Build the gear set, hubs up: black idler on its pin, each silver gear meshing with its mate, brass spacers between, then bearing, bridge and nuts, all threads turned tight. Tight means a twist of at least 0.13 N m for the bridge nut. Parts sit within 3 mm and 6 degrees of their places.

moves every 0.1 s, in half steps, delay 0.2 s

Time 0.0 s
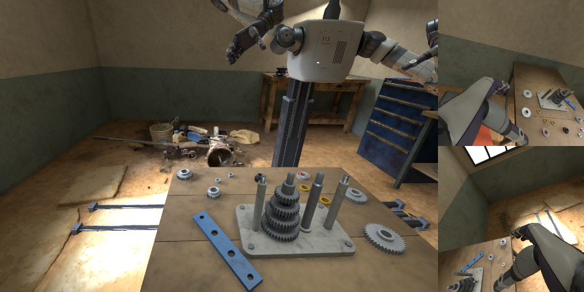C526 R524496431496562422407527526096t515488623i521606624m504606625r487607622l472604602e506439526 L656505400426565482468489594096t515512623i521394624m504394625r487393622l472396602e744517465

hold
B500498500
B500492500
B500484500
B500476500
B500469500
B500462500
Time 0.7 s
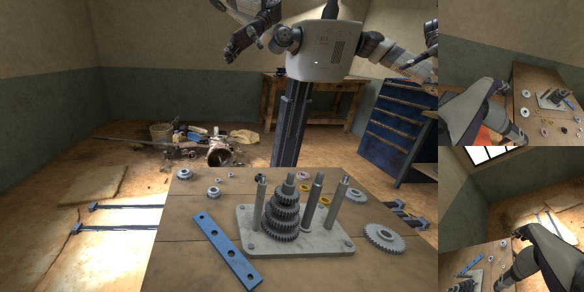C526 R521496431496562422407527526096t515488623i521606624m504606625r487607622l472604602e503439526 L652505400426565482468489594096t515512623i521394624m504394625r487393622l472396602e741517465

B500454500
B500448500
B500444500
B500438500
B500434500
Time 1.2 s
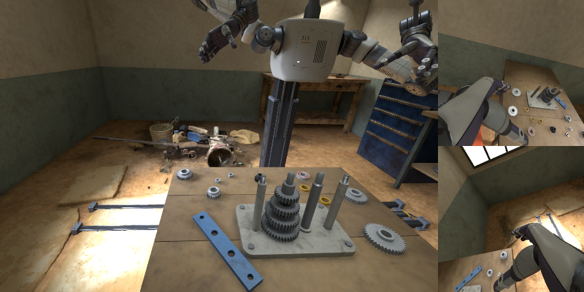C526 R497496430496562422407527526096t515488623i521606624m504606625r487607622l472604602e481439525 L629505399426565482468489594096t515512623i521394624m504394625r487393622l472396602e720517464

B500432500
B500430500
B500428500
B500428500
B500427500
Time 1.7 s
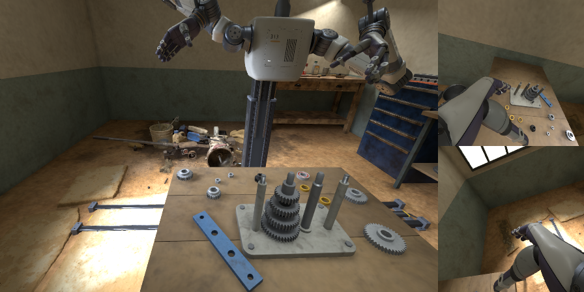C526 R457496428496562422407527526096t515488623i521606624m504606625r487607622l472604602e439439523 L589505397426565482468489594096t515512623i521394624m504394625r487393622l472396602e677517462

B500429500
B500431500
B500433500
B500438500
B500442500
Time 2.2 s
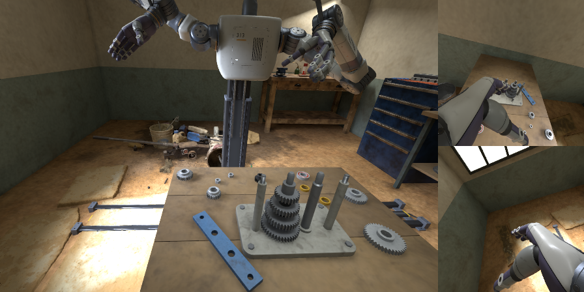C526 R419496426496562422407527526096t515488623i521606624m504606625r487607622l472604602e401439521 L551505395426565482467489594096t515512623i521394624m504394625r487393622l472396602e639517460

B500447500
B500453500
B500459500
B500467500
B500474500
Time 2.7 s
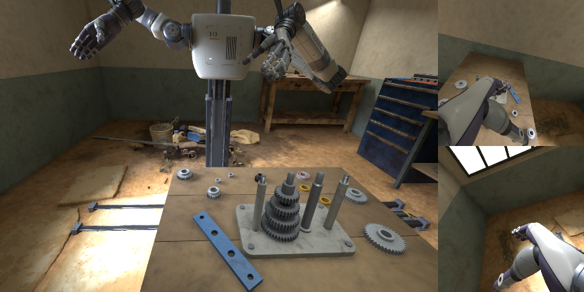C526 R394496425496562422407527526096t515488623i521606624m504606625r487607622l472604602e378439519 L525505393427565482467489594096t515512623i521394624m504394625r487393622l472396602e616517459

B500481500
B500489500
hold
hold
hold
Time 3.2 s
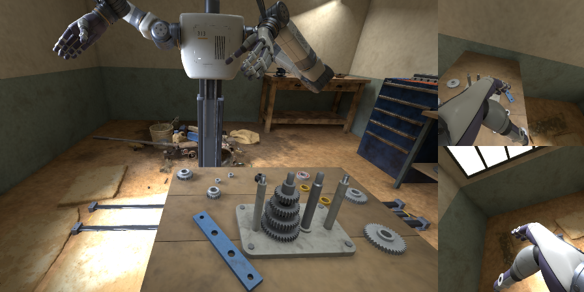C526 R383496424496562422407527526096t515488623i521606624m504606625r487607622l472604602e365439519 L514505393427566482467489594096t515512623i521394624m504394625r487393622l472396602e603517458

hold
hold
hold
hold
hold
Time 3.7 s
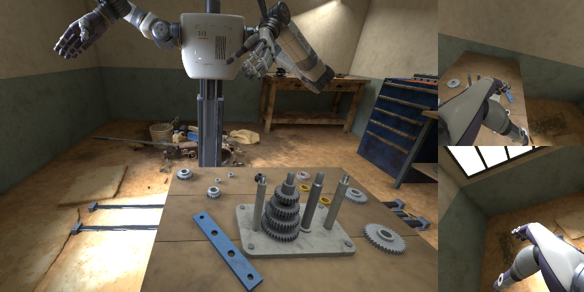C526 R384496424496562422407527526096t515488623i521606624m504606625r487607622l472604602e365439519 L515505393426565482468489594096t515512623i521394624m504394625r487393622l472396602e604517458

hold
R500506500 L500506500
R500518500e500518500 L500518500e500518500
R500534500e501534502 L500534500e499534498
R500546500e500548500 L500546500e500546500
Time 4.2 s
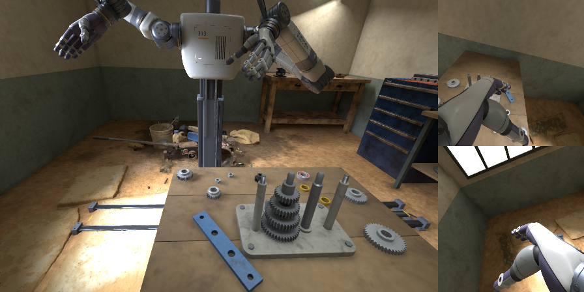C526 R384498424496562422407527526096t515488623i521606624m504606625r487607622l472604602e365440518 L515506393426565482467489594096t515512623i521394624m504394625r487393622l472396602e604519458

R499554498e497548497 L499554498e501550504
R500556500e496548495 L500554500e501550504
R500550500e499546498 L500550500e501546502
R500542500e501544502 L500542500e500544500
R500544500e500544500 L500544500e500544500
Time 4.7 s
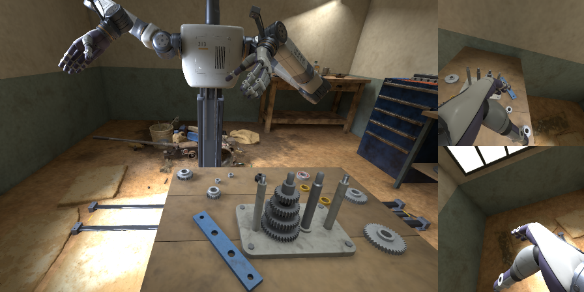C526 R384509424496562422407527526096t515488623i521606624m504606625r487607622l472604602e365450518 L515518393426565482468489594096t515512623i521394624m504394625r487393622l472396602e604529459

R500544500e500544500 L500542500e500544500
R500544500e500544500 L500544500e500542500
R500542500e500542500 L500542500e500542500
R500540500e501542502 L500540500e499542498
R500536500e503542503 L500536500e499542496
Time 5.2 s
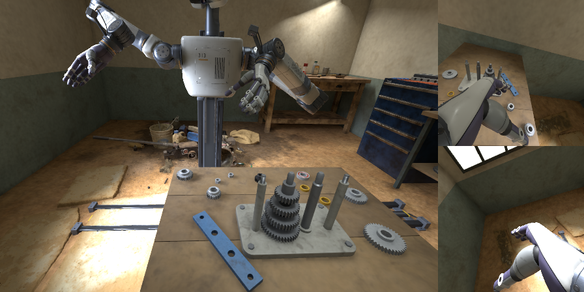C526 R384521424496562422407527526096t515488623i521606624m504606625r487607622l472604602e365461518 L515529393426565482468489594096t515512623i521394624m504394625r487393622l472396602e604540459

R500526500e504536507 L500526500e498534492
R500514500 L500514500
hold
hold
hold
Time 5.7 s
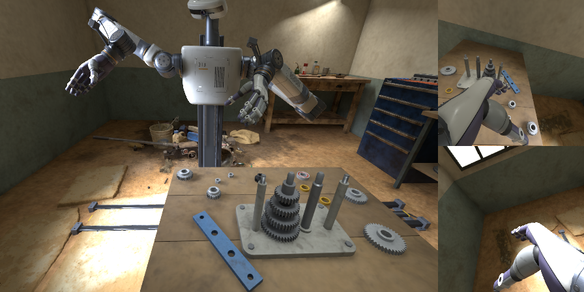C526 R384527424496562422407527526096t515488623i521606624m504606625r487607622l472604602e365471519 L515536393426565482468489594096t515512623i521394624m504394625r487393622l472396602e604549458

hold
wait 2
Li498500500m500512501r500507501l500501500
Li496500500m500543488r500533498l502518507
Li495500500m501558464r502561474l505549500
Lm502542455r502553453l507562474
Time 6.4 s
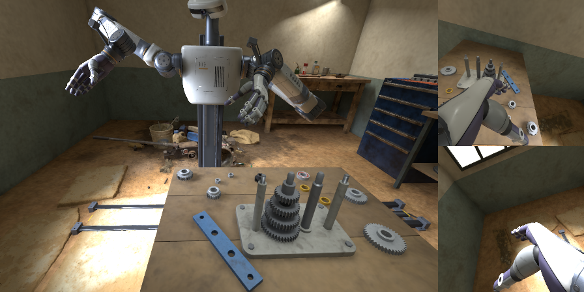C526 R384527424496562422407527526096t515488623i521606624m504606625r487607622l472604602e365470519 L515536393426565482468489594096t515512623i521394624m504397626r487395622l472396602e604549458

Li498500500m502518467r504528453l505541454
Lm501504486r502506474l503514462
Lm500502493r500501492
Lr500500495l500499493
L498500501m500500497
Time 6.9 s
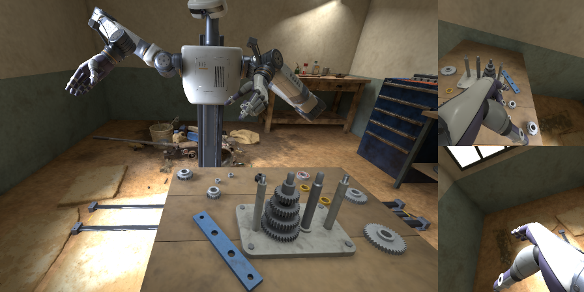C526 R384527424496562422407527526096t515488623i521606624m504606625r487607622l472604602e365470519 L515536393426565482467489594072t515512623i515395624m506456579r490460571l478462566e604549458

L496498501501500502500r500500498
L489498505504502507500r500500499e499496498
L481496507508502512500e504496499
L474494512510502520500e504492499
L467490516514502525500e503490497
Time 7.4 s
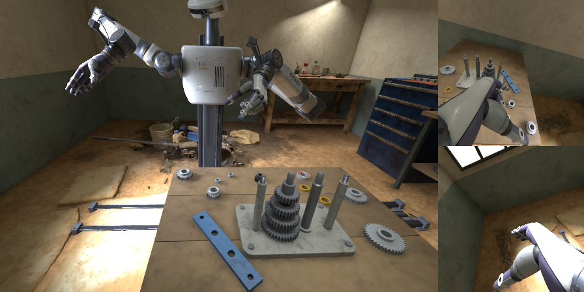C526 R384527424496562422407527526096t515488623i521606624m504606625r487607622l472604602e365470519 L514536394424563484468486594072t515512623i515394624m506456574r490460567l478461559e604548458

L462486519519504530500e503488495
L457482523525504535500e502484493
L454480528530504539500e503482495
L451474531536502544500e505480494
L450470535546502549500e505480494
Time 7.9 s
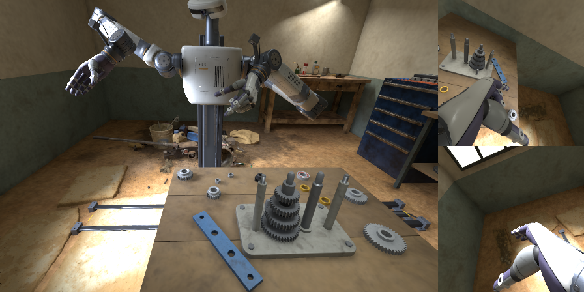C526 R384527424496562422407527526096t515488623i521606624m504606625r487607622l472604602e365470519 L505532398412547493476467591072t515512623i515394624m506456574r490460566l478461559e604546457

L452466535552502551500e504478493
L454462534559500554500e507476494
L458458533568498553500e507474494
L463454530576496555500e507470494
L467450524585494556500e507468494
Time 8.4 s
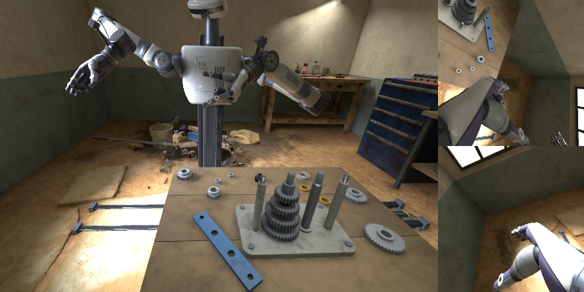C526 R384527424496563422407527526096t515488623i521606624m504606625r487607622l472604602e365470519 L492522407400505505499427569072t515512623i515394624m506456574r490460566l478461559e605540455

L473450516593492556500e507466494
L481450507601492554500e507468496
L488452495607490554500e505468496
L494456485613490553500e508468498
L499462475618488553500e503466497
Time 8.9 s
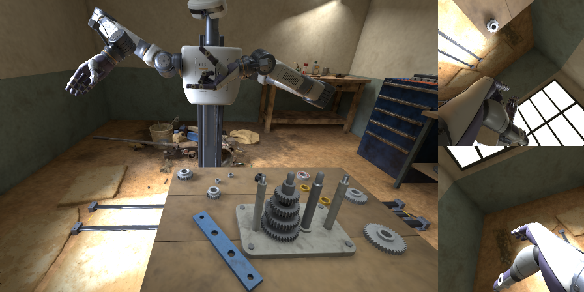C526 R384527424496562422407527526096t515488623i521606624m504606625r487607622l472604602e365470519 L484508411410460483540408502072t515512623i515394624m506456574r490460566l478461559e607532453

L506466465622486554500e508466500
L512474457626486555500e506464500
L515482450629486556500
L518488447627482559500
L521496444626478561500
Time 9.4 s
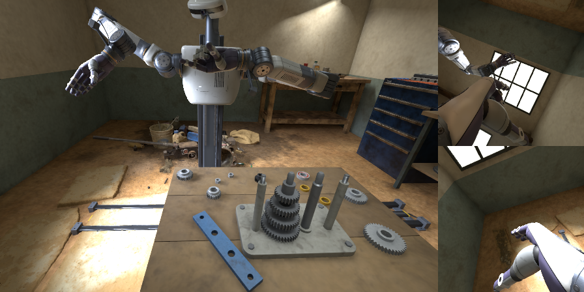C526 R384528424496563422407527526096t515488623i521606624m504606625r487607622l472604602e365470519 L486499402435470431576475440072t515512623i515394624m506456574r490460566l478461559e609523453

L526502445622476562500
Re500502500 L528510446618472563500e500454500
L530520452612466561500e498444501
L532526459605460559500e498446501
L535534469597456555500e496448501
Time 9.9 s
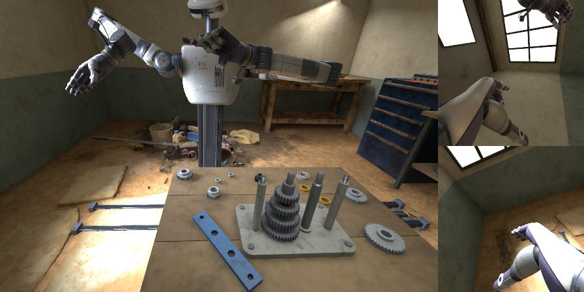C526 R384527424496562422407527526096t515488623i521606624m504606625r487607622l472604602e365471519 L493501386451535420567574492072t515512623i515394624m506456574r490460566l478461559e609509453

L539542476589452549500e494446502
L546550485584448544500e490446503
L550552494576444538500e491446505
L557552504568440534500e490444507
L560552512560440528500e490450507
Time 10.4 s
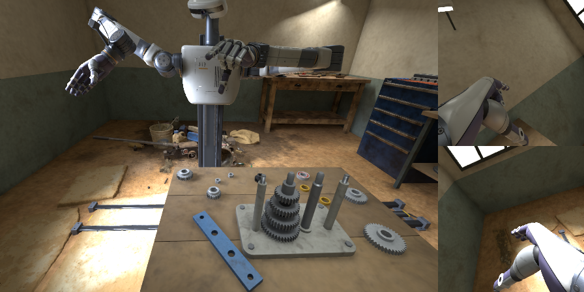C526 R384527424496562422407527526096t515488623i521606624m504606625r487607622l472604602e365470519 L503513380455570445515567573072t515512623i515394624m506456574r490460566l478461559e607497453

L564550521555438524500e490452509
L566546527547440518500e490456509
L566540533541440513500e490458509
L563534536536444508500e490462509
L559528539530448504500e490466509
